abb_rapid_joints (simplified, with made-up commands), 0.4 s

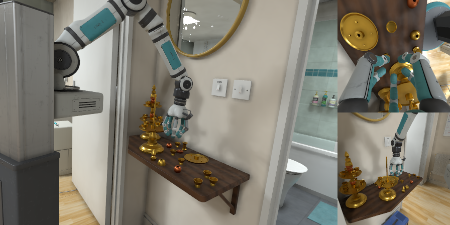R joints 36 36 108 6 40 -135, 469 -278 124, -2 9 -100, -8 99 9, 40, tips 0 -28 147, 27 -9 146, 16 23 147, -16 23 147, -27 -8 147. Torso joints 732. Base. Camera -397 -694 384, 87 46 -16, 48 -87 9
MoveAbsJ [36.1,36.5,107.6,5.7,40.1,-135.2], v10, fine, tool0;
g_MoveTo 40.4;
Set_thumb [0.0,-28.0,146.8];
Set_index [27.4,-9.0,146.4];
Set_middle [16.4,23.3,146.7];
Set_ring [-16.3,22.8,146.6];
Set_little [-27.0,-8.4,146.7];
Set_torso [732.0];
Set_base [0.0,0.0,0.0];

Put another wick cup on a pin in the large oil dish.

MoveAbsJ [34.3,48.1,98.3,7.9,39.6,-145.5], v200, fine, tool0;
Set_thumb [0.0,-28.6,147.0];
Set_index [27.5,-9.1,146.3];
Set_middle [16.4,23.5,146.7];
Set_ring [-16.6,22.4,146.8];
Set_little [-27.2,-8.3,146.7];
